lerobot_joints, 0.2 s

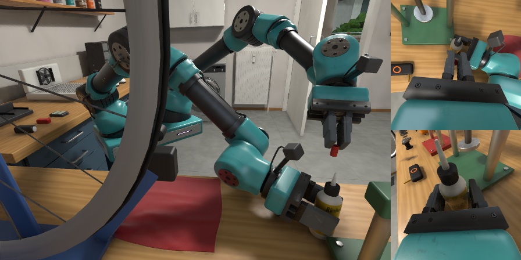R joints -14 63 76 -1 -33 161, 899 -22 51, 92 33 -19, 34 -94 0, 51. L joints -4 54 65 -150 -35 -74, 861 32 167, 45 -59 -67, -79 -61 1, 10. Camera 1024 -390 359, -76 51 -40, 57 82 -3
{"right_j1.pos": -14.0, "right_j2.pos": 63.5, "right_j3.pos": 76.2, "right_j4.pos": -1.5, "right_j5.pos": -32.7, "right_j6.pos": 161.5, "right_grip.pos": 54, "left_j1.pos": -4.3, "left_j2.pos": 53.8, "left_j3.pos": 65.0, "left_j4.pos": -149.7, "left_j5.pos": -35.5, "left_j6.pos": -73.9, "left_grip.pos": 11}

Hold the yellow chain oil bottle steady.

{"right_j1.pos": -14.1, "right_j2.pos": 63.7, "right_j3.pos": 75.7, "right_j4.pos": -1.4, "right_j5.pos": -32.4, "right_j6.pos": 161.4, "right_grip.pos": 38, "left_j1.pos": -5.3, "left_j2.pos": 53.1, "left_j3.pos": 65.3, "left_j4.pos": -150.8, "left_j5.pos": -35.1, "left_j6.pos": -71.8, "left_grip.pos": 0}
